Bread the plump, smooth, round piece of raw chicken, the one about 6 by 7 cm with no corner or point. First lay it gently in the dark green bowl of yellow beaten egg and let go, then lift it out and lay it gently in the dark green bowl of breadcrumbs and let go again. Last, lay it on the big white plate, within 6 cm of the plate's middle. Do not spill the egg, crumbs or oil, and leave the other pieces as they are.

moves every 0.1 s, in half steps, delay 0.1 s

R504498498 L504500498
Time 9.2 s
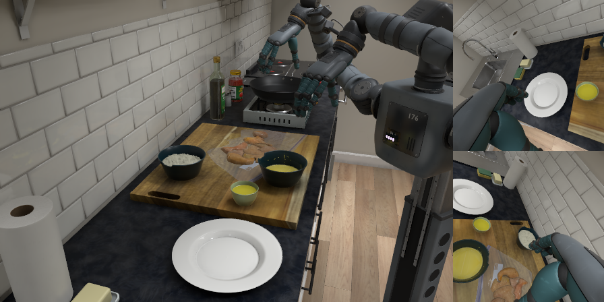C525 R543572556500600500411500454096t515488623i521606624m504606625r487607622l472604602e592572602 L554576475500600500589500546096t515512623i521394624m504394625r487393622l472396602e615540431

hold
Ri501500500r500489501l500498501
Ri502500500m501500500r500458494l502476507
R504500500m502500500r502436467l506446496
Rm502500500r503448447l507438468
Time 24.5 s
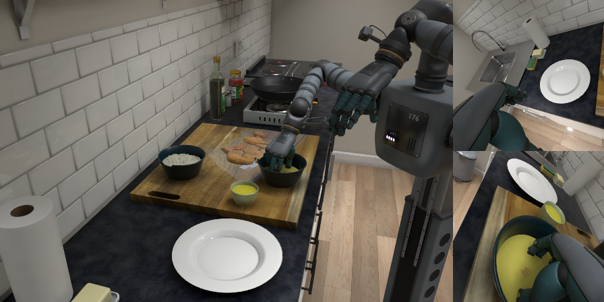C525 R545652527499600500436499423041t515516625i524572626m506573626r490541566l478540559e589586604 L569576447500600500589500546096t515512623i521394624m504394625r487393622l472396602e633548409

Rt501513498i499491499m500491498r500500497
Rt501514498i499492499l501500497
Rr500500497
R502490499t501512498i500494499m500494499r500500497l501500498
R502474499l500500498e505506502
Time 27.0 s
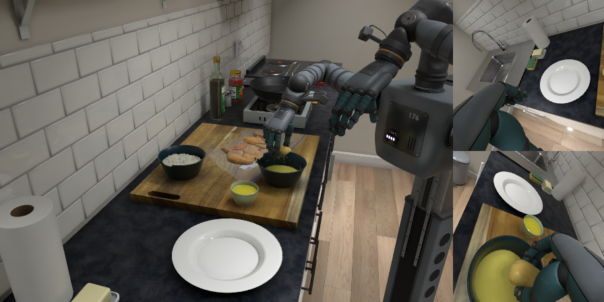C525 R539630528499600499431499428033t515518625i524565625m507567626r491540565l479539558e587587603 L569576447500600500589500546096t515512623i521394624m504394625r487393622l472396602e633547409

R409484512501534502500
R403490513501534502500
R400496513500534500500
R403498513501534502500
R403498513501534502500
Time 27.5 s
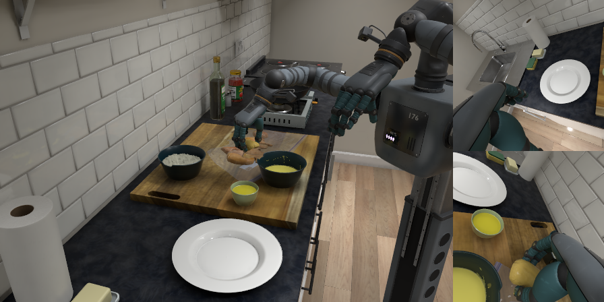C525 R512627531500600499412500453034t515518625i524565625m507567626r491540565l479539558e572590595 L569576447500600500589500546096t515512623i521394624m504394625r487393622l472396602e633547409

R400498513501536502500
R400498513501536502500
R401498514502534504500
R401498514502534504500
R403498513499534503500e446500429
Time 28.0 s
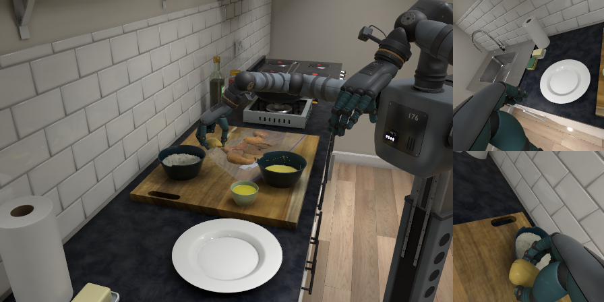C525 R483628535500600500401500485034t515518625i524565625m507567626r491540565l479539558e556593580 L569576447500600500589500546096t515512623i521394624m504394625r487393622l472396602e633547409

R411502511499532503500e451494426
R424510511502528504500
R454518507502518504500
R481522503
R496514502
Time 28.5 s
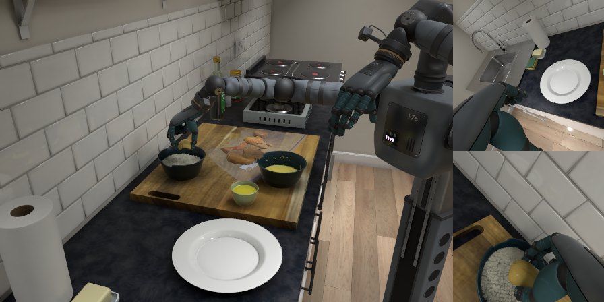C525 R463631537500600500400500508034t515518625i524565625m507567626r491540565l479539558e548593566 L569576446500600500589500546096t515512623i521394624m504394625r487393622l472396602e633548409

hold
hold
hold
hold
hold
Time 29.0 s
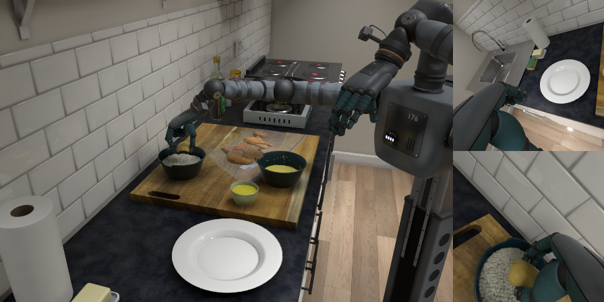C525 R463632537499600500400499508034t515518625i524565625m507567626r491540565l479539558e548594566 L569576447500600500589500546096t515512623i521394624m504394625r487393622l472396602e633548409

R504496500
hold
hold
hold
R504516498
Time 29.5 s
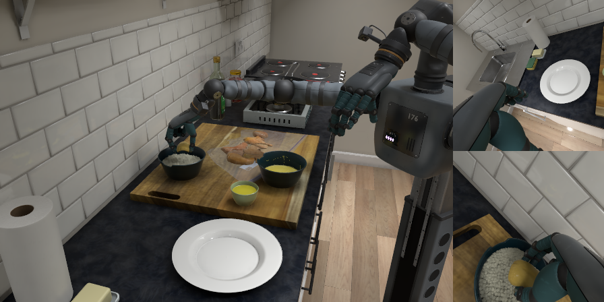C525 R463632538499600500400499508034t515518625i524565625m507567626r491540565l479539558e548594566 L569576447500600500589500546096t515512623i521394624m504394625r487393622l472396602e633548409

R502536499
R503544501
R502540499
R504534498
R504530500
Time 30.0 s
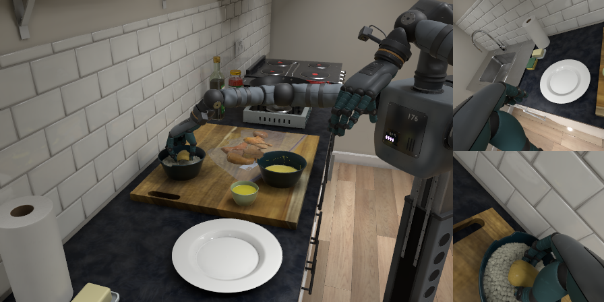C525 R463642538499600500400499508034t515518625i524565625m507567626r491540565l479539558e549598566 L569576447500600500589500546096t515512623i521394624m504394625r487393622l472396602e633548409

R504528500
R504528500
R504528498
R504526498
R504514498
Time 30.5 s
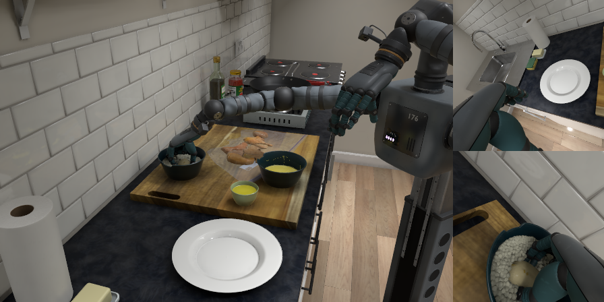C525 R463650538499600500400499508033t515518625i524565625m507567625r491540565l479539558e549601566 L569576447500600500589500546096t515512623i521394624m504394625r487393622l472396602e633548409

hold
R504502500
hold
hold
Rt500504499i500499500m500499500
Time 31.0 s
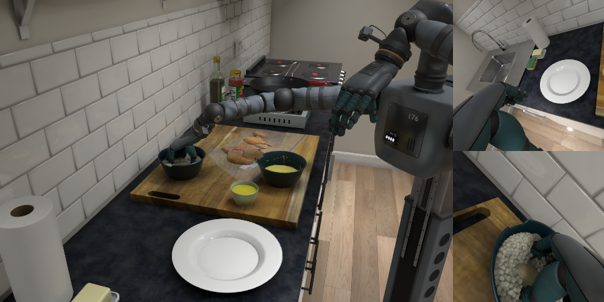C525 R463651537498600500400498508033t515518625i524565625m507567625r491540565l479539558e549601566 L569576447500600500589500546096t515512623i521394624m504394625r487393622l472396602e633548409

Rt500499500i500507501m500506501r500500501l500500501
Rt500491500i500518501m500516501
Rt500487500i499521500m500519500
Rt500488499i499519498m500518498
Rt500490499i499515498m500514498
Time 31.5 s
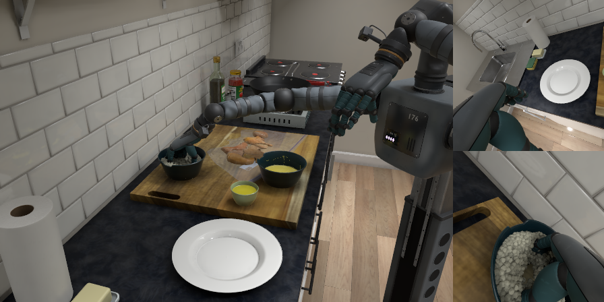C525 R463651537499600500400499508058t515509625i524582626m507582626r491540566l479539559e549601566 L569576447500600500589500546096t515512623i521394624m504394625r487393622l472396602e633548409

Rt500493499i500511498m500511498
hold
R501496502m500508500
R501492502i500502500
R503488501i500500501
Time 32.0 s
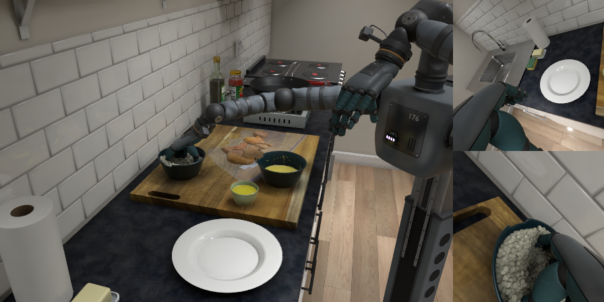C525 R463651537499600500400499508074t515502624i524594624m506589624r491540566l479539559e549601566 L569576447500600500589500546096t515512623i521394624m504394625r487393622l472396602e633548409

R503486501t500499500i500499501
R505486502i500498500
Ri500498500
R507494501t500501500i500497500m499502500
Rm499500500
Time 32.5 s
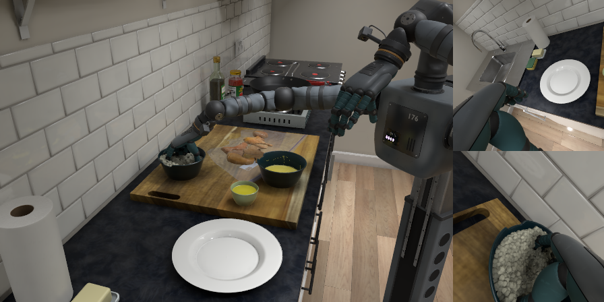C525 R464649538499600500400499508077t515502624i524592625m506594625r491540566l479539559e549600567 L569576447500600500589500546096t515512623i521394624m504394625r487393622l472396602e633548409

R504500500t501502500i500498500m500498501
R504506500m500497501
R504508498t500501500m501496500
R504508498m500496500
R504508500
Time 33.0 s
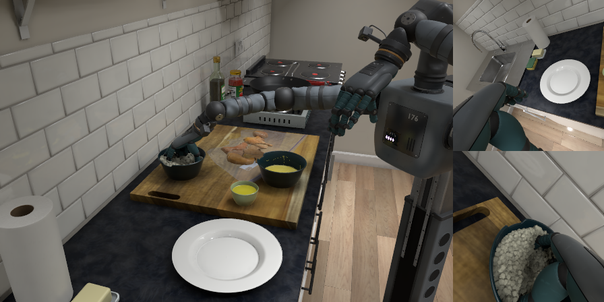C525 R464650538499600500400499508072t516504624i524590625m506591625r491540566l479539559e549601567 L569576447500600500589500546096t515512623i521394624m504394625r487393622l472396602e633548409

Rm500498500
hold
hold
R504500498t499500501i500499501
hold
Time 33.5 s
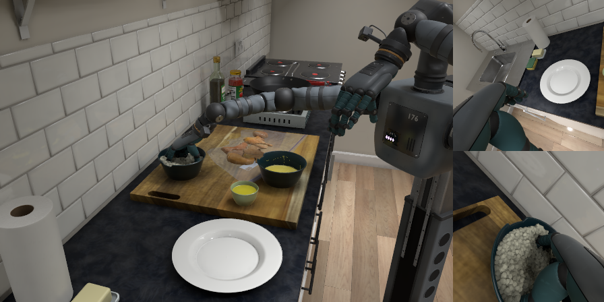C525 R464651538499600500400499508070t515505624i524590625m506589625r491540566l479539559e550601567 L569576447500600500589500546096t515512623i521394624m504394625r487393622l472396602e633548409

Rt499501500i500498500m500499500
Rt500506500i500493500m500494500
R504500500t500509499i500490499m500488500
Rt500510500i500488500m500488500
Rt500510500i500488500m500488500
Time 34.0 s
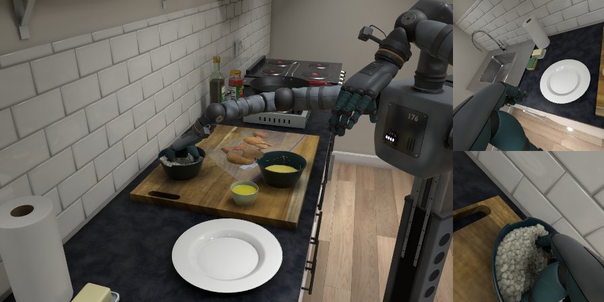C525 R464652538499600500400499508056t515511624i524582625m506582625r491540566l479539559e550601567 L569576447500600500589500546096t515512623i521394624m504394625r487393622l472396602e633548409

Rt500510500i500489500m500489500
Rt500510500i500495500m500495500
Rt500498500i500494500m500495500
Rt501503499i499496499m500497499
Rt501508498i499493499m500494498r500500498l500500498
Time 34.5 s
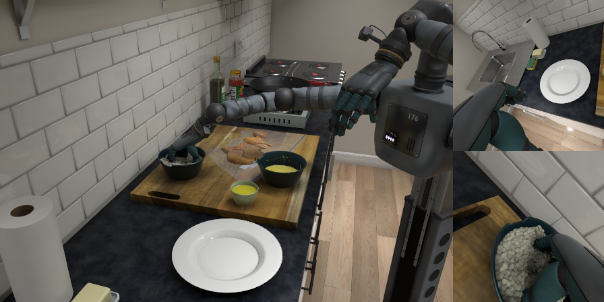C525 R464651538499600500400499508045t514514625i524574626m506573626r491540566l479539559e550601567 L569576447500600500589500546096t515512623i521394624m504394625r487393622l472396602e633548409

Rt501515498i499493499m500493498r500500497l501500497
Ri499493499
Rt501512499m500494499r500500497l501501498
R504490500t501511499i499493499m500494499r500500497l500500498
R503474501m500494499l500500498
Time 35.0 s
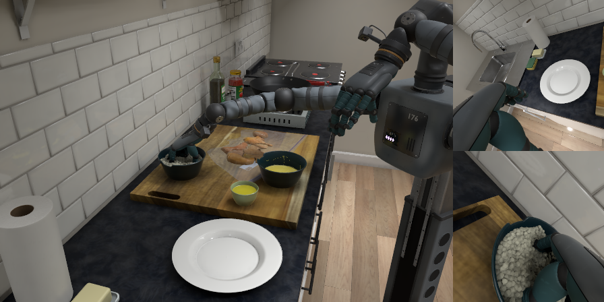C525 R464652538499600500400499508036t515519624i523570625m506570625r491540562l479540556e550601568 L569576447500600500589500546096t515512623i521394624m504394625r487393622l472396602e633548409

R502462499t501511498i500493498m500493498r499500497l500500498
R504460498t500511498i500493498m500493498l500501498e495480496
R504464498498500501500i500493499r500501497l500501498
R504470498495500503500r500501498l500501498
R504476500487500505500t500509499r500501498l500501498
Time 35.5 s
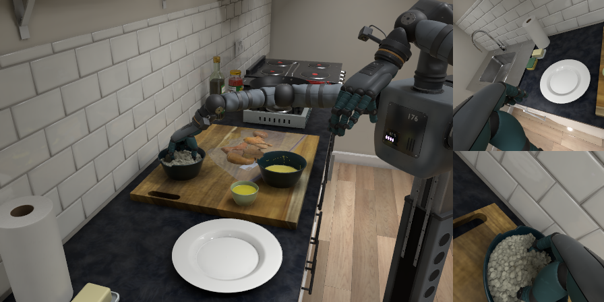C525 R464643538498600499400498508030t515522624i524567625m507567625r490540558l478541553e550597569 L569576447500600500589500546096t515512623i521394624m504394625r487393622l472396602e633548409

R504478500477502508500t501508499i499496499m500496499r500501499
R505480502471502509500t500506499r500502499
R505480502467500511500t500505500m500497500r500501501l500500501
R504480500465502512500t500503500i500497500r500500502l501499502
R504480500465502512500t500503500i500498500r500499503l501499503
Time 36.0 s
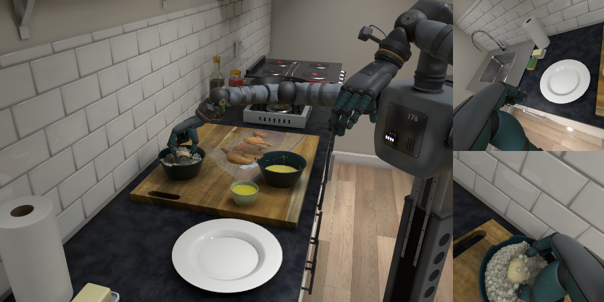C525 R464637537490596474401493510031t515521625i524566625m507567625r490542557l478542552e555598578 L569576447500600500589500546096t515512623i521394624m504394625r487393622l472396602e633548409

R504480500465500512500r500499503l501499503
R504482500465500512500r500499503l500499503
R504484500467502511500t500505499r500500503l500499503
R504484500469502510500r500500503
R504486500474500507500t500505499m500497499
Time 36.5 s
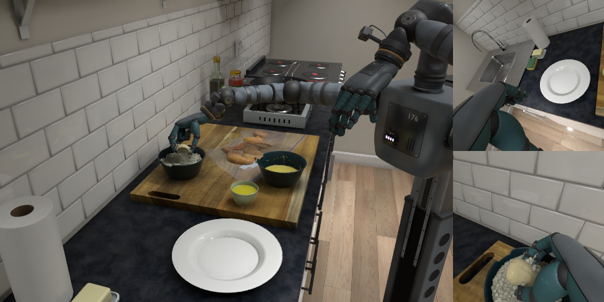C525 R464632536480581445402487515034t515518625i524567626m507567626r490541562l479540556e560599585 L569576447500600500589500546096t515512623i521394624m504394625r487393622l472396602e633548409

R504490500482500505500r500500502l500500501
R504494498491500505500t500505500
R504496498496500502500l500500501
hold
hold
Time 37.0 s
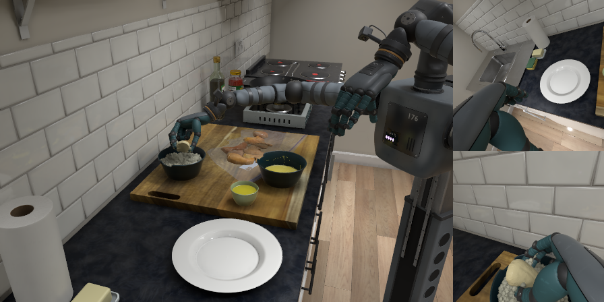C525 R464630536477573436403485517035t514517625i524567626m507567626r490541564l478539558e562600586 L569576447500600500589500546096t515512623i521394624m504394625r487393622l472396602e633548409

Rr500499501
Rl501500501
hold
hold
hold
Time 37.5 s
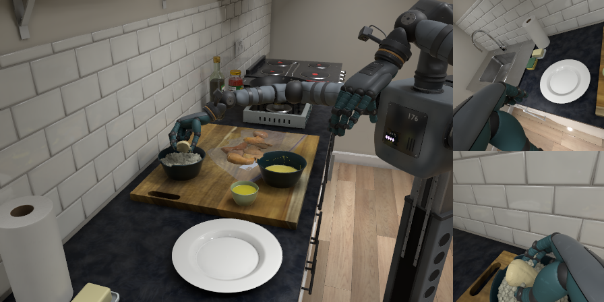C525 R464630536478574436403485517035t514517625i524567626m507567626r491540565l479539559e562600586 L569576447500600500589500546096t515512623i521394624m504394625r487393622l472396602e633548409

hold
hold
hold
hold
hold
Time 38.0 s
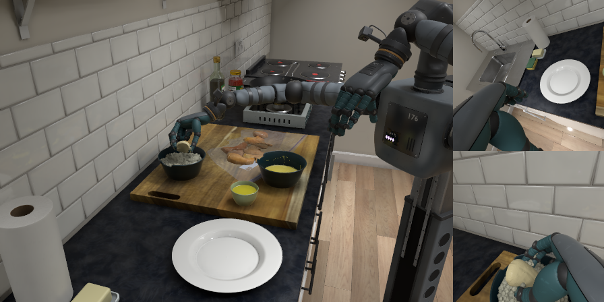C525 R464630536478574436403485517035t514517625i524567626m507567626r491540565l479539559e562600586 L569576447500600500589500546096t515512623i521394624m504394625r487393622l472396602e633548409

hold
hold
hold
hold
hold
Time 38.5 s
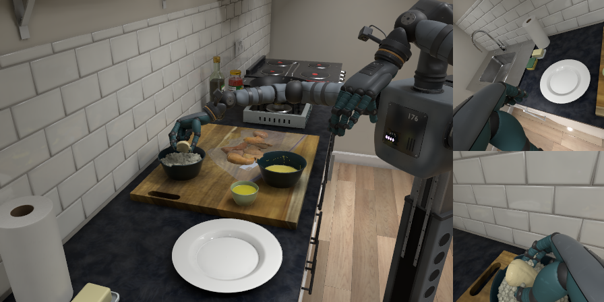C525 R464630536478574436403485517035t514517625i524567626m507567626r491540565l479539559e562600586 L569576447500600500589500546096t515512623i521394624m504394625r487393622l472396602e633548409

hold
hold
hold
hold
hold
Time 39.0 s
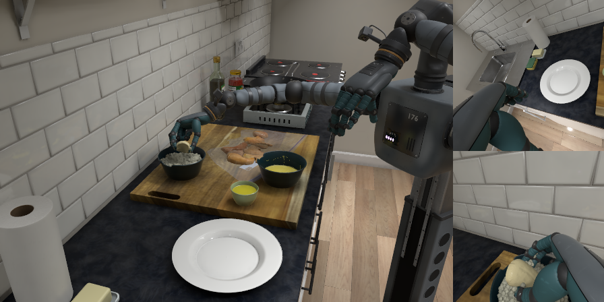C525 R464630536478574436403485517035t514517625i524567626m507567626r491540565l479539559e562600586 L569576447500600500589500546096t515512623i521394624m504394625r487393622l472396602e633548409

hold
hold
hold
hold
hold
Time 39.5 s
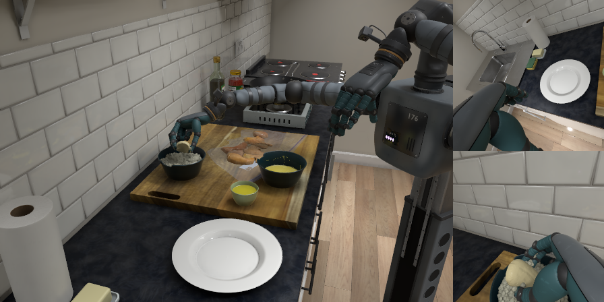C525 R464630536478574436403485517035t514517625i524567626m507567626r491540565l479539559e562600586 L569576447500600500589500546096t515512623i521394624m504394625r487393622l472396602e633548409

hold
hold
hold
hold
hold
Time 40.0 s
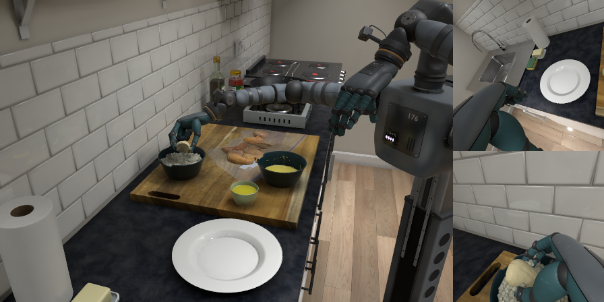C525 R464630536478574436403485517035t514517625i524567626m507567626r491540565l479539559e562600586 L569576447500600500589500546096t515512623i521394624m504394625r487393622l472396602e633548409

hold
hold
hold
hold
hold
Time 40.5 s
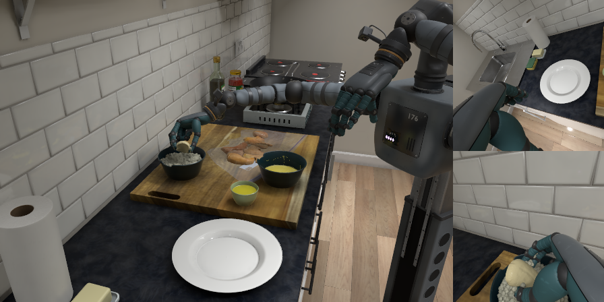C525 R464630536478574436403485517035t514517625i524567626m507567626r491540565l479539559e562600586 L569576447500600500589500546096t515512623i521394624m504394625r487393622l472396602e633548409

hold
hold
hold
R508488482504498500500
R518478461511496499500
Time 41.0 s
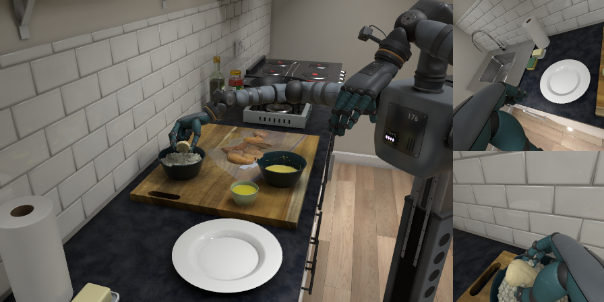C525 R464630536478574436403485517035t514517625i524567626m507567626r491540565l479539559e561600586 L569576447500600500589500546096t515512623i521394624m504394625r487393622l472396602e633548409

R527472436514496497500
R534472416519494497500
R538482405522494495500
R540492401522494495500e465496455
R541498399523492497500e463496447
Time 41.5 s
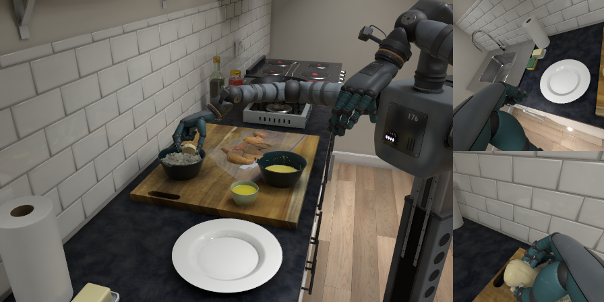C525 R472625515484584449401486509035t514517625i524567626m507567626r491540565l479539559e556598579 L569576447500600500589500546096t515512623i521394624m504394625r487393622l472396602e633548409

R541500399523492497500e462500438
R543502398522492495500e461502428
R543502398522492495500e464498420
R543502398522492495500e466492411
R543502398522492495500e471488404
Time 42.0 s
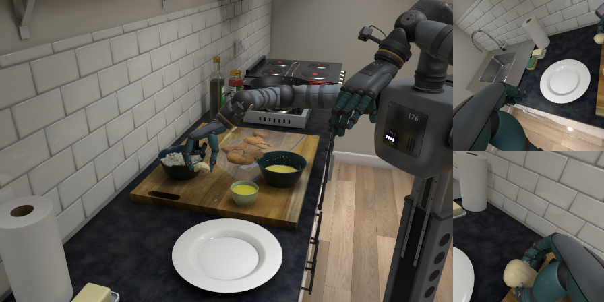C525 R483626488490594467401489499035t514517625i524567626m507567626r491540565l479539559e546597559 L569576447500600500589500546096t515512623i521394624m504394625r487393622l472396602e633547409

R541502399522494495500e478486396
R541500399520494496500e487486391
R542502400520492496500e496482386
R542508400521492498500
R538522402523492497500
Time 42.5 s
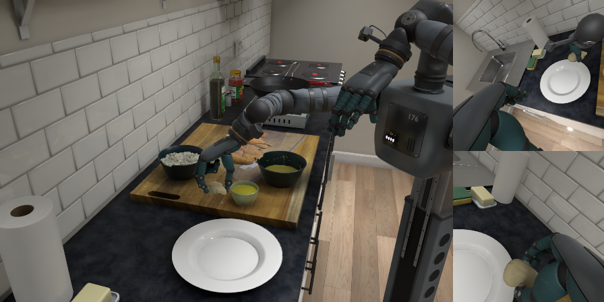C525 R494627460496599488401495491035t514517625i524567626m507567626r491540565l479539559e543593529 L569576446500600500589500546096t515512623i521394624m504394625r487393622l472396602e633548409

R533540410522494495500
R523562429512496498500
R514580450
R505582470
R502572483
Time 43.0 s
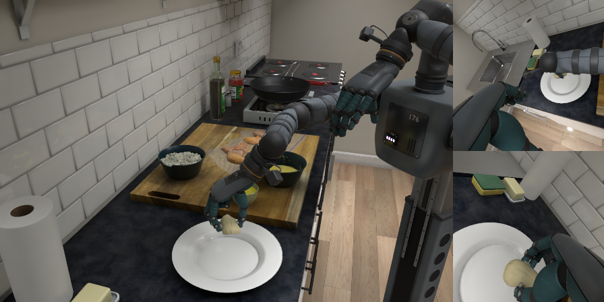C525 R500643440499600501401499487035t514517625i524567626m507567626r491540565l479539559e552598506 L569576446500600500589500546096t515512623i521394624m504394625r487393622l472396602e633548409

R501552493
R502534499
R503526501
R502522504
R503512505
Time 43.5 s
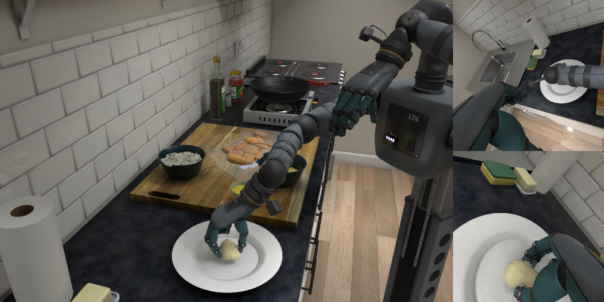C525 R500656438499600500401499487035t514517625i524567626m507567626r491540565l479539559e555603503 L569576446500600500589500546096t515512623i521394624m504394625r487393622l472396602e633548409

hold
hold
hold
hold
R501498506
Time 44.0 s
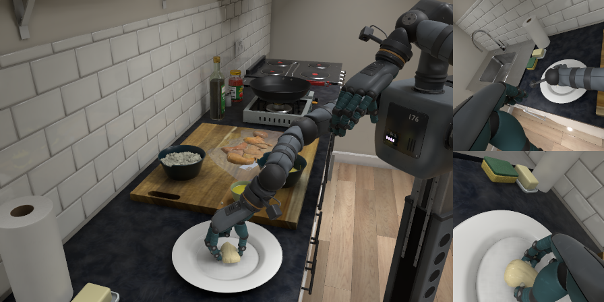C525 R500657438499600500401499487035t514517625i524567626m507567626r491540565l479539559e554604504 L569576446500600500589500546096t515512623i521394624m504394625r487393622l472396602e633548409

R500498509
R502498508
hold
hold
hold
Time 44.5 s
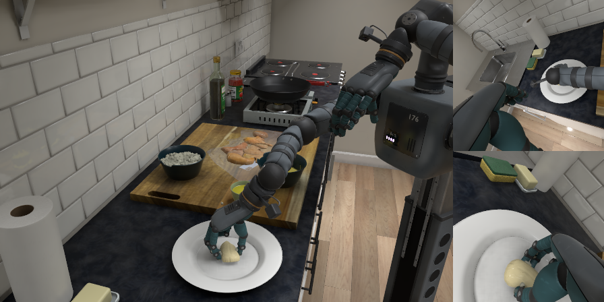C525 R500657439499600500401499487035t514517625i524567626m507567626r491540565l479539559e554604504 L569576446500600500589500546096t515512623i521394624m504394625r487393622l472396602e633548409

hold
hold
hold
hold
hold
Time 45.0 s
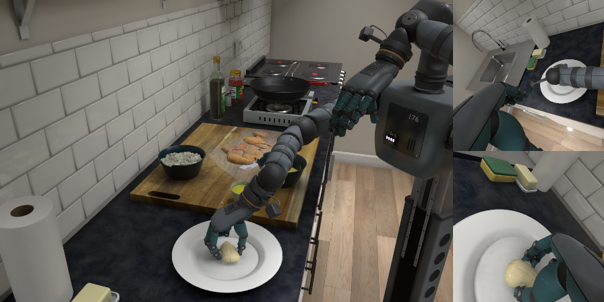C525 R500657439499600500401499487035t514517625i524567626m507567626r491540565l479539559e554604504 L569576446500600500589500546096t515512623i521394624m504394625r487393622l472396602e633548409

Rt501502500i500502501m500502501
R502500504t500488501i500516502m500518502
Rt501475499i500532500m500532501r500500501
Rt501476498i499533497m499534498l500500501
Rt500482497m499526497
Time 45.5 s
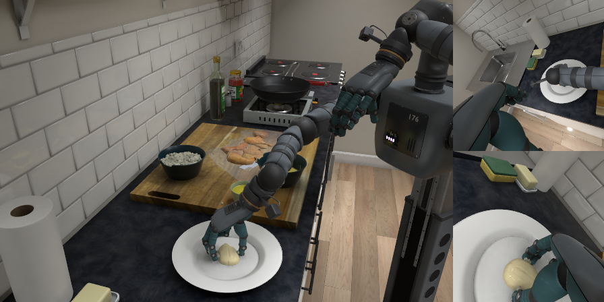C525 R500657439498600500401498487075t515500626i524590628m507589628r491540566l479539559e554604504 L569576446500600500589500546096t515512623i521394624m504394625r487393622l472396602e633548409

Rt500492498i500510498
R505496504m500503499
hold
R502494504
R502492504
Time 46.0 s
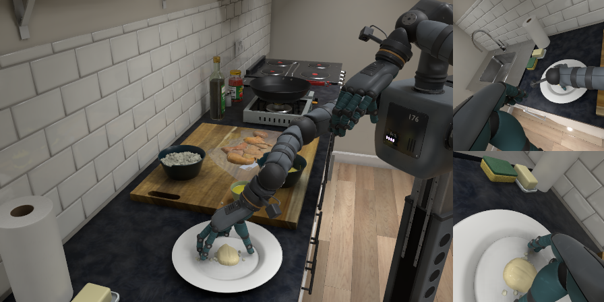C525 R500657439499600500401499487096t515488623i524606624m506607625r491540566l479539560e554604504 L569576446500600500589500546096t515512623i521394624m504394625r487393622l472396602e633548409

R504480503
R505464504e496476500
R506442508
R511426512
R519416519
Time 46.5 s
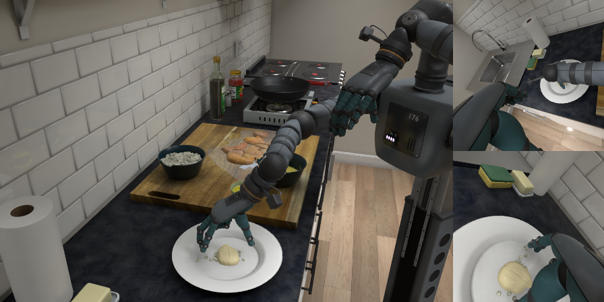C525 R500646439498600500401498487096t515488623i524606624m506607625r491540566l479539560e551597507 L569576446500600500589500546096t515512623i521394624m504394625r487393622l472396602e633547409

R525414525
R528422526
R526432523
R518450517
R511468512
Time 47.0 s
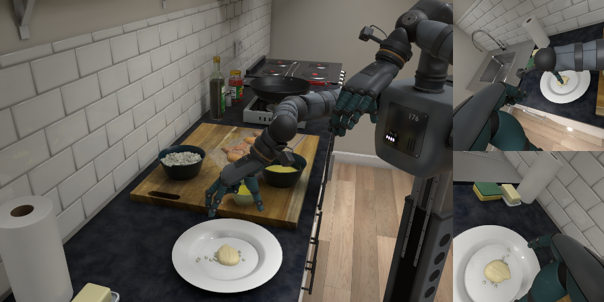C525 R506625445498600500401498487096t515488623i524606624m506607625r491540566l479539560e548589514 L569576446500600500589500546096t515512623i521394624m504394625r487393622l472396602e633547409

R506486506
R504496503
hold
hold
hold
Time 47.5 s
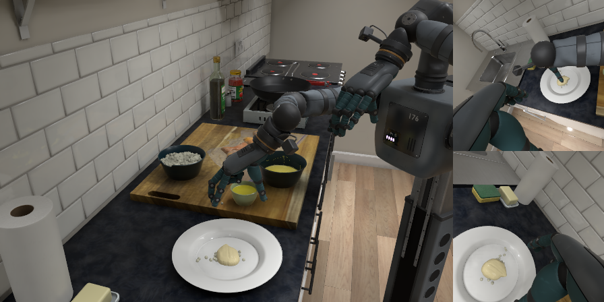C525 R507623446499600500401499487096t515488623i524606624m506607625r491540566l479539560e547588514 L569576446500600500589500546096t515512623i521394624m504394625r487393622l472396602e633547409

hold
hold
R501500502
hold
hold
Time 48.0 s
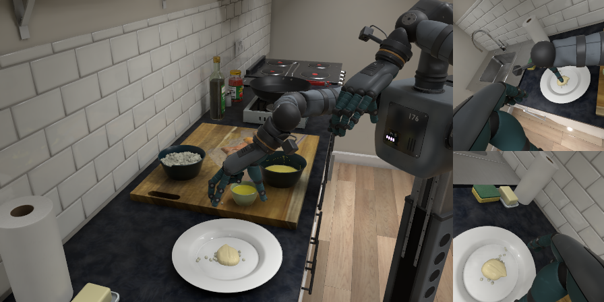C525 R507623446499600500401499487096t515488623i524606624m506607625r491540566l479539560e548588514 L569576446500600500589500546096t515512623i521394624m504394625r487393622l472396602e633547409

R504500503
hold
hold
hold
hold
